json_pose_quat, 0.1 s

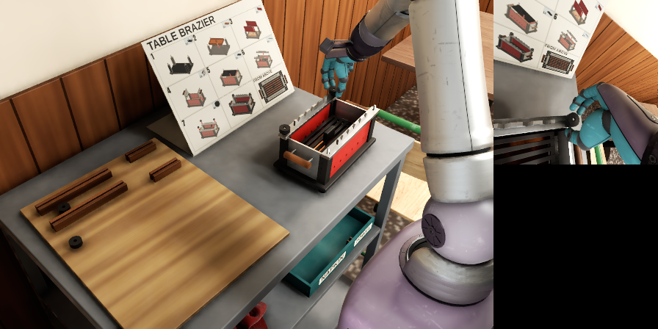R 529 -340 130, 0 0 -100, 90 -43 0, 31, tips 13 23 124, 23 68 125, 4 70 125, -10 41 58, -21 40 52. Base. Camera -28 526 738, 54 -53 -65, -71 -71 0
{"arm": {"position": [0.529, -0.340, 0.130], "rotation": [0.000, -0.846, -0.533, -0.002], "gripper": 0.031, "thumb": [0.013, 0.023, 0.124], "index": [0.023, 0.068, 0.125], "middle": [0.004, 0.070, 0.125], "ring": [-0.010, 0.041, 0.058], "little": [-0.021, 0.040, 0.052]}, "base": [0.000, 0.000, 0.000]}

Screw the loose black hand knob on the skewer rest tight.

{"arm": {"position": [0.529, -0.339, 0.129], "rotation": [0.001, -0.841, -0.540, -0.001], "gripper": 0.034, "thumb": [0.015, 0.022, 0.124], "index": [0.023, 0.072, 0.125], "middle": [0.006, 0.071, 0.125], "ring": [-0.010, 0.041, 0.061], "little": [-0.021, 0.039, 0.055]}}
